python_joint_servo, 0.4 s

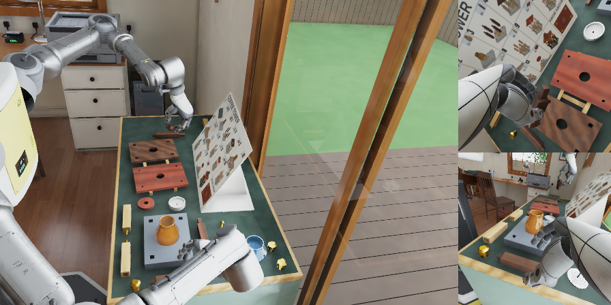R joints 43 54 -42 88 120 -87 -49, 528 -242 62, -48 13 -87, -1 99 15, 63, tips 12 11 134, 25 91 136, 7 90 135, -11 43 71. L joints 72 78 -75 125 79 -77 40, 537 328 177, -40 30 -87, -82 30 48, 18, tips 16 -33 134, 25 -67 135, 6 -67 135, -11 -46 60. Torso joints 719. Base. Camera 452 -827 866, 22 79 -57, 97 -21 9
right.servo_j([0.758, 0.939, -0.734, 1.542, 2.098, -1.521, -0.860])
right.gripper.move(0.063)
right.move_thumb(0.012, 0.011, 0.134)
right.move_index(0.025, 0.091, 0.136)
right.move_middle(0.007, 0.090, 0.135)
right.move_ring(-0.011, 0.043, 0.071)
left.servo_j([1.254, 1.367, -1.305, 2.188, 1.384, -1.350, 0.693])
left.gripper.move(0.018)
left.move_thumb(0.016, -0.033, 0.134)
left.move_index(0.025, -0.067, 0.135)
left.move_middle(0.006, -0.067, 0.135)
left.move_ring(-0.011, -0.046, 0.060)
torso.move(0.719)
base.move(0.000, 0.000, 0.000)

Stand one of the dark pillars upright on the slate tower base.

right.move_index(0.026, 0.090, 0.135)
right.move_middle(0.007, 0.091, 0.136)
left.servo_j([1.230, 1.201, -1.179, 2.064, 1.869, -1.279, 0.351])
left.gripper.move(0.003)
left.move_thumb(0.019, -0.067, 0.120)
left.move_index(0.023, -0.051, 0.129)
left.move_middle(0.006, -0.048, 0.126)
left.move_ring(-0.011, -0.046, 0.061)
